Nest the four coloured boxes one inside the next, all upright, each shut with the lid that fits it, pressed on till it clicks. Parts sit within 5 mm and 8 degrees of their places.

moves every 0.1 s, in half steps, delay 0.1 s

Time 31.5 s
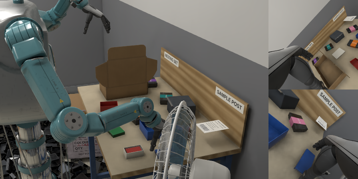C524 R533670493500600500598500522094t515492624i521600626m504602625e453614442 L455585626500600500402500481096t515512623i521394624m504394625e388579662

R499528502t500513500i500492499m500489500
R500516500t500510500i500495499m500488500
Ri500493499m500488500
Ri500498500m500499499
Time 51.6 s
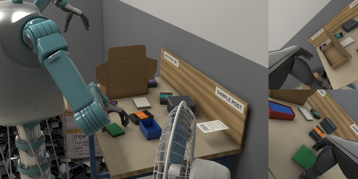C524 R480672537500600500586500551077t515501625i521593626m504594625e469613452 L427585640500600500410500456096t515512623i521394624m504394625e353579657

R500506500t500509500i500490500m500488500
Rt500511500i500490500m500488500
Rt500511500i500491500m500488500
Rt500504500i500490500
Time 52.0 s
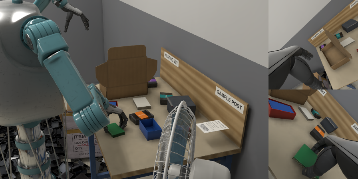C524 R480673537500600500586500551056t515511625i521582626m504581626e469613452 L427585640500600500410500456096t515512623i521394624m504394625e353579657

Ri500498499m500499499
Rt500516498i500493498m500497498
R500502500t501528496i500488498m500494498
R500500500t502529495i500485498m500491498
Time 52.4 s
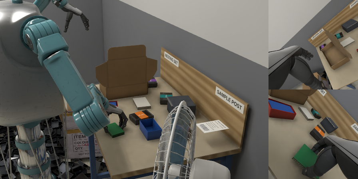C524 R480673537500600500586500551054t515511625i521580625m504580625e469613452 L427585640500600500410500456096t515512623i521394624m504394625e353579657

R500496500t502529494i500482497m500488498
R500488500i499481497m500487498
R500470504499498502500
R498450511499494502500e523488504
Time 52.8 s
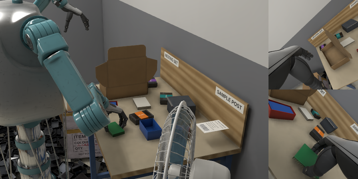C524 R480670537500600500586500551053t515512624i521580625m504580626e469613452 L427585640500600500410500456096t515512623i521394624m504394625e353579657

R497436528500482500500e530486516
R494438545500472500500e533490527
R492458556500466500500
R491482558500464500500
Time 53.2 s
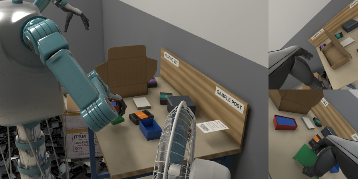C524 R478659545500600500575500566053t515512624i520580625m504580626e476611457 L427585640500600500410500456096t515512623i521394624m504394625e353579657

R492496560502464501500
R492500560502464501500
R493500559500464500500
R493498559500464500500
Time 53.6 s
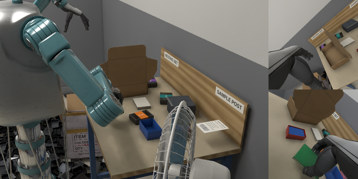C524 R477658558500600500555500583053t515512624i520580625m504580626e480611466 L427585640500600500410500456096t515512623i521394624m504394625e353579657

R490498559500464500500
R491498558502464501500
R491500558502464501500
R493500559500464500500
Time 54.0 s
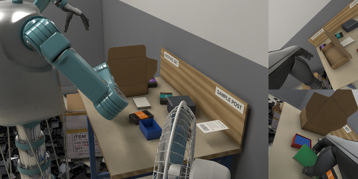C524 R475658570500600500531500595053t515512624i520580625m504580626e483610476 L427585640500600500410500456096t515512623i521394624m504394625e353579657

R492498560500464500500
R492498560502464501500e521480555
R493498559502464501500
R492498556500466500500
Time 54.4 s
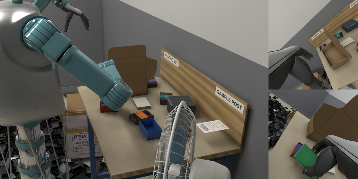C524 R473658583500600500505500600053t515512624i520580625m504580626e487607488 L427585640500600500410500456096t515512623i521394624m504394625e353579657

R493500547500472500500
R494500534500480500500
R497500517502488501500
hold
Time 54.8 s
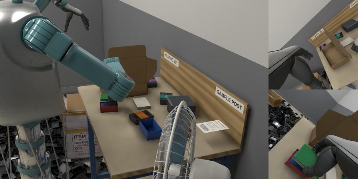C524 R471658590500600500489500599053t515512624i520580625m504580626e488604496 L427585640500600500410500456096t515512623i521394624m504394625e353579657

hold
hold
R500508500491498499500
R497516501483496501500
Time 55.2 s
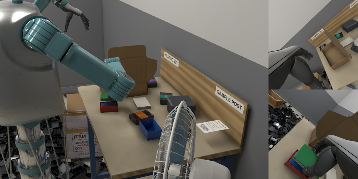C524 R471658590500600498488502599053t515512624i520580625m504580626e488604497 L427585640500600500410500456096t515512623i521394624m504394625e353579657

R498520503482498503500
R501520503483500506500
R502518501
R500514500
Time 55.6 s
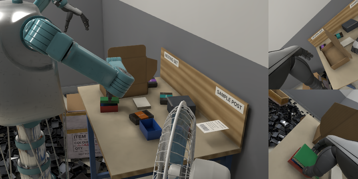C524 R471662590497599486487513598053t515512624i520580625m504580626e488603502 L427585640500600500410500456096t515512623i521394624m504394625e353579657

R497508498
R494502494t500529494i500482497m501488497
R495500492
R495502492
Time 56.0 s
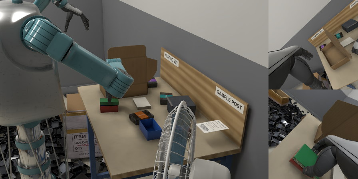C524 R470663590497599487487513598053t515512624i521580625m504580626e487604502 L427585640500600500410500456096t515512623i521394624m504394625e353579657

R495504492507500497500
R495506492513500494500
R495508492517500491500
R495508492519500492500
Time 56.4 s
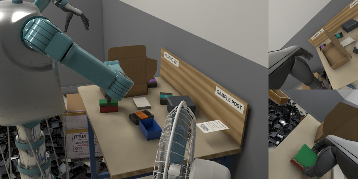C524 R470665588501600494487506599053t514512624i521580625m504580626e487606497 L427585640500600500410500456096t515512623i521394624m504394625e353579657

R498506496513500494500t503529495
R501504498
R502506501
R500510500
